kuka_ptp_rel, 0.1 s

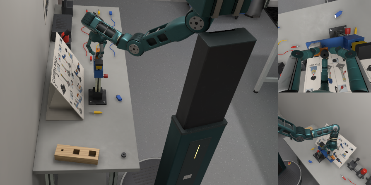R joints -45 41 65 -42 -110 -94, 475 304 234, -3 -1 -100, -57 82 1, 33, tips 0 -25 152, 21 12 152, -21 12 152. Torso joints 825. Base. Camera -960 754 1360, 66 -33 -68, -35 -93 12

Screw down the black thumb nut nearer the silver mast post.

PTP_REL {A1 0.02, A2 -0.03, A3 2.00, A4 -0.31, A5 -0.84, A6 -1.81}
GRIP(26.4)
SET_thumb({thumb_x 0.0, thumb_y 2.7, thumb_z -0.1})
SET_index({index_x -1.7, index_y -0.8, index_z 0.0})
SET_middle({middle_x 3.6, middle_y -1.9, middle_z 0.0})
